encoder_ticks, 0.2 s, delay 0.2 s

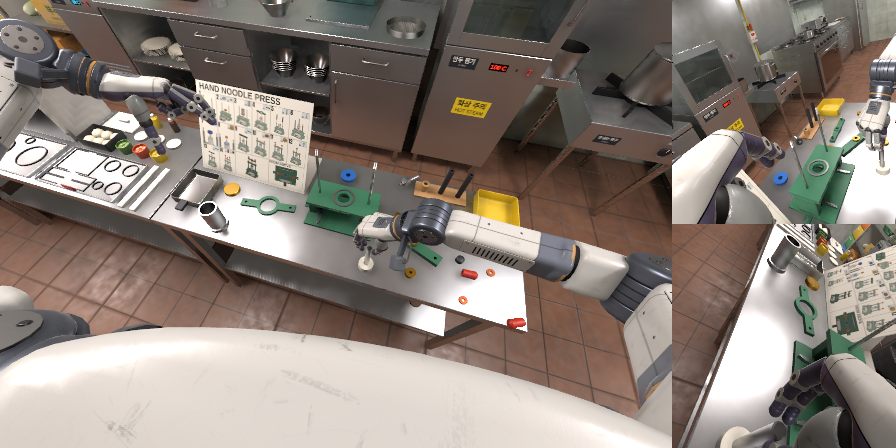R joints 54 39 -86 108 53 -44 6, 439 -28 886, 0 0 -100, 39 92 0, 20, tips 16 29 125, 24 63 125, 7 64 126, -10 42 57, -22 41 51. L joints 43 72 -29 84 127 -82 -42, 496 379 1159, -15 -42 -90, -59 76 -26, 96, tips 15 12 123, 23 -106 124, 6 -106 125, -10 -40 66, -21 -39 60. Torso joints 805. Base. Head 9 58. Camera 118 11 1502, 52 8 -85, 16 -99 0
2659,2488,1066,3279,2654,1545,2118,20,16,29,125,24,63,125,7,64,126,-10,42,57,-22,41,51,2535,2865,1717,3005,3491,1121,1572,96,15,12,123,23,-106,124,6,-106,125,-10,-40,66,-21,-39,60,805,0,0,2048,2150,2707

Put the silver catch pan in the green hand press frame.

2663,2490,1069,3285,2658,1539,2120,27,15,26,124,24,67,125,7,68,125,-10,40,63,-21,39,58,2529,2867,1717,3002,3489,1125,1569,96,15,12,123,23,-106,124,5,-106,125,-10,-40,67,-21,-39,60,805,0,0,2048,2149,2707
